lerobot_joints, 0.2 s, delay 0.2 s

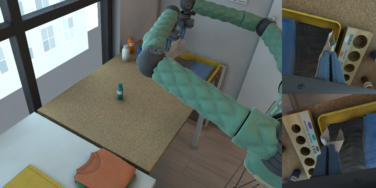R joints 90 67 -78 98 91 -101 -59, 764 -513 947, 1 0 -100, -100 0 -1, 2. L joints 100 -3 -92 74 100 -91 -13, 762 -306 946, 0 0 -100, 100 0 0, 2. Torso joints 502. Base. Camera 225 941 1661, 38 -69 -62, -85 -52 6
{"right_j1.pos": 90.1, "right_j2.pos": 67.2, "right_j3.pos": -77.9, "right_j4.pos": 98.1, "right_j5.pos": 91.0, "right_j6.pos": -101.4, "right_j7.pos": -59.3, "right_grip.pos": 2, "left_j1.pos": 100.5, "left_j2.pos": -3.0, "left_j3.pos": -91.6, "left_j4.pos": 73.6, "left_j5.pos": 100.3, "left_j6.pos": -90.5, "left_j7.pos": -13.3, "left_grip.pos": 2, "t1.pos": 502.1, "forward.pos": 0.0, "left.pos": 0.0, "turn_left.pos": 0.0}

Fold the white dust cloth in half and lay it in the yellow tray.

{"right_j1.pos": 90.6, "right_j2.pos": 69.3, "right_j3.pos": -77.8, "right_j4.pos": 101.0, "right_j5.pos": 92.3, "right_j6.pos": -102.2, "right_j7.pos": -58.3, "right_grip.pos": 0, "left_j1.pos": 100.8, "left_j2.pos": -2.4, "left_j3.pos": -90.8, "left_j4.pos": 77.0, "left_j5.pos": 100.5, "left_j6.pos": -90.8, "left_j7.pos": -10.4, "left_grip.pos": 0, "t1.pos": 502.5, "forward.pos": 0.0, "left.pos": 0.0, "turn_left.pos": 0.0}
